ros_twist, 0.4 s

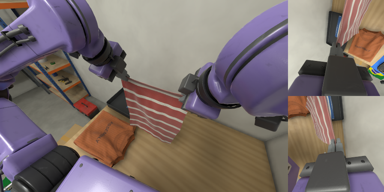R 348 -22 1335, 54 17 -82, 84 -14 53, 6. L 379 198 1337, 52 -9 -85, -83 14 -53, 2. Base. Head 20 47. Camera 125 28 1547, 65 24 -73, 34 -94 0

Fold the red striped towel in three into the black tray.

right_twist: {linear: {x: 0.000, y: 0.000, z: 0.000}, angular: {x: 0.00, y: 0.00, z: 0.00}}
right_gripper: {position: 0.005}
left_twist: {linear: {x: 0.000, y: 0.000, z: 0.000}, angular: {x: 0.00, y: 0.00, z: 0.00}}
left_gripper: {position: 0.000}
cmd_vel: {linear: {x: 0.000, y: 0.000}, angular: {z: 0.000}}
head: {pan: 0.00, tilt: 0.00}
